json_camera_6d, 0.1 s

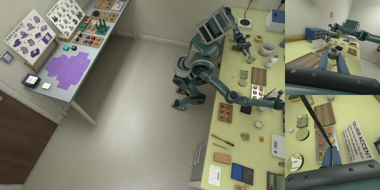R 1016 17 1372, 28 -26 92, 94 25 -22, 5. L 923 -356 1475, 12 90 -42, -99 14 2, 24. Base. Camera 2184, -8 -47 -88
{"right": {"position": [1.016, 0.017, 1.372], "rotation": [0.178, -0.933, -0.313, 0.942, 0.254, -0.219], "gripper": 0.005}, "left": {"position": [0.923, -0.356, 1.475], "rotation": [-0.075, -0.415, -0.907, -0.990, 0.139, 0.018], "gripper": 0.024}, "base": [0.000, 0.000, 0.000]}

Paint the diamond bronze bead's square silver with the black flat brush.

{"right": {"position": [1.009, 0.015, 1.374], "rotation": [0.179, -0.934, -0.310, 0.941, 0.254, -0.222], "gripper": 0.000}, "left": {"position": [0.923, -0.356, 1.475], "rotation": [-0.075, -0.414, -0.907, -0.990, 0.140, 0.019], "gripper": 0.000}, "base": [0.000, 0.000, 0.000]}
